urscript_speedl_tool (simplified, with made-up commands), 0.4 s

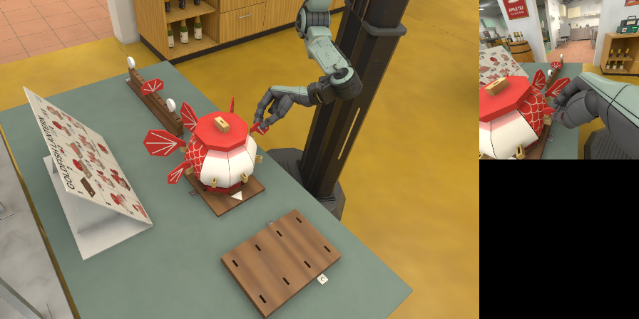R 108 654 767, -55 76 -36, -57 -3 82, 0, tips 19 47 149, 31 65 150, 8 65 150, -14 51 68. Base. Camera 1584, 4 73 68, 100 -6 0

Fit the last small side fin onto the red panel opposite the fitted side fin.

speedl(in_tool([0.001, 0.002, 0.007, 0.00, 0.00, 0.00]), a=5)
rq_move(255)
set_thumb([0.000, 0.000, 0.000])
set_index([0.000, 0.000, 0.000])
set_middle([0.000, 0.000, 0.000])
set_ring([0.000, 0.000, 0.000])
set_base([0.000, 0.000, 0.000])
